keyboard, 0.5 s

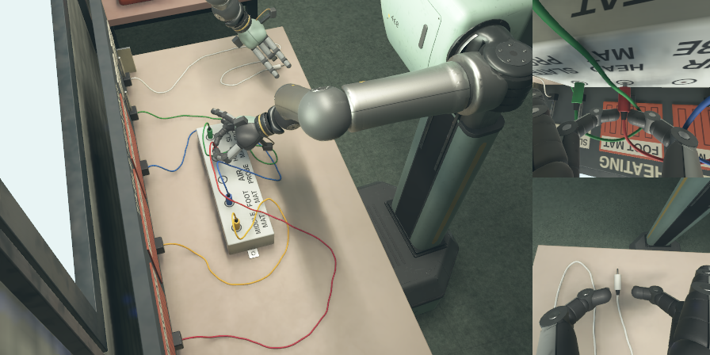R 6 1149 1266, 54 83 12, 36 -9 -93, 25, tips 0 -22 129, 23 101 130, 0 21 131, -23 102 130. L -148 1130 886, -85 53 -2, 1 -1 -100, 9, tips 0 17 130, 23 -104 128, 0 -10 132, -23 -104 128. Base. Camera 1225, -1 82 57, 100 1 0

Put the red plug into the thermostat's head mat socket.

L> d2 f13 w1 x9 index 0 -1 -1
